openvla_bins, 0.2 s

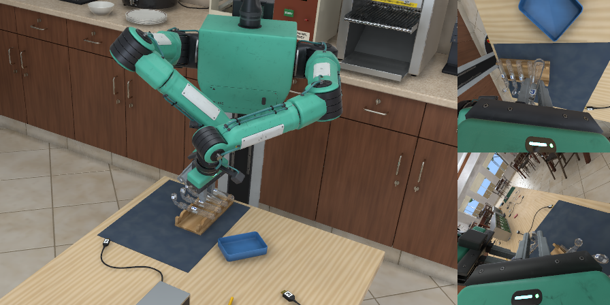R -126 70 1639, -61 64 -47, -49 15 86, 17. L -62 116 1595, -7 65 75, -68 52 -52, 17. Base. Camera 1788, 6 -88 -47

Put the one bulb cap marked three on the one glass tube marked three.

130 130 125 128 128 127 0 128 128 128 128 128 128 0 128 128 128
